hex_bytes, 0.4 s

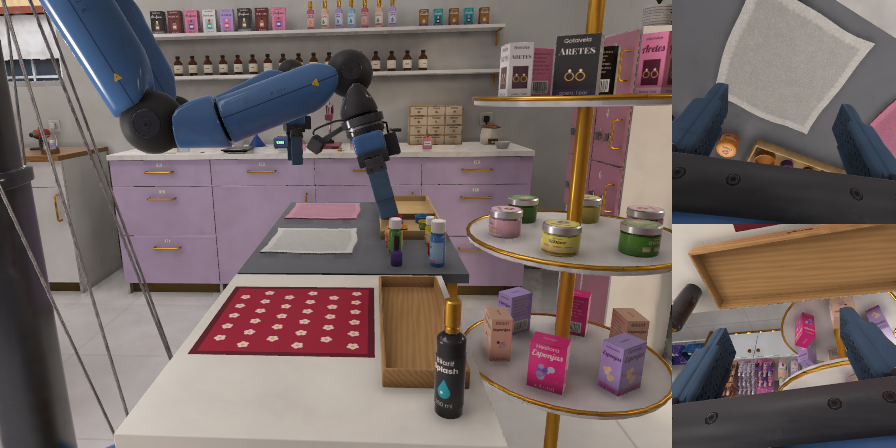R 81 177 799, 26 96 -11, 6 10 99, 94. L -117 161 1359, 0 100 0, -20 0 98, 94. Base. Camera 407, 0 25 97, 100 2 0

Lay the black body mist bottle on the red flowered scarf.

8165A696095259CA62000800800800800800800000803804802
